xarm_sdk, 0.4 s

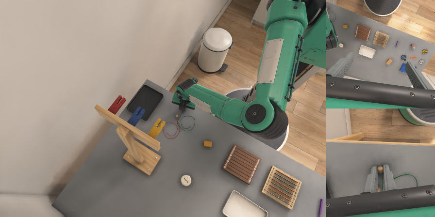R 330 -468 814, 0 1 -100, -5 100 1, 13. L 417 40 1463, 0 0 -100, 0 100 0, 110. Camera 770 -394 1836, -36 -15 -92, -38 93 -1
right.set_servo_cartesian([330.3, -468.0, 814.1, 179.6, 0.2, -177.4])
right.set_gripper_position(100)
left.set_servo_cartesian([417.2, 40.4, 1462.7, 179.9, -0.2, 180.0])
left.set_gripper_position(850)

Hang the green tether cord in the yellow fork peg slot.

right.set_servo_cartesian([329.8, -468.1, 819.4, 179.7, 0.2, -177.3])
right.set_gripper_position(0)
left.set_servo_cartesian([417.2, 40.3, 1462.7, 180.0, -0.1, 180.0])
